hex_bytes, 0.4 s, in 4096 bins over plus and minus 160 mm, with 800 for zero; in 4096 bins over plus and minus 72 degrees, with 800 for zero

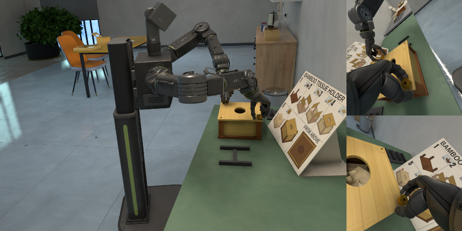R 334 482 1156, -1 100 -1, 91 1 40, 32, tips 12 17 105, 20 62 106, 5 62 106, -8 33 52, -18 33 47. L 223 482 1380, 1 100 2, -16 -2 99, 32, tips 13 -18 104, 20 -61 105, 5 -62 105, -8 -34 52, -18 -33 47. Base. Camera 592, -2 37 93, 100 6 0

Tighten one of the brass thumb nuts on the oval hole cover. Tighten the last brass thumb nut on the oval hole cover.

7FD80180580480540E9C680A8108008007ED8008008008008017FF80D80C7FB80E8067F87FC7FD8094009C6800800800800800800800800800801801811804803822800800800
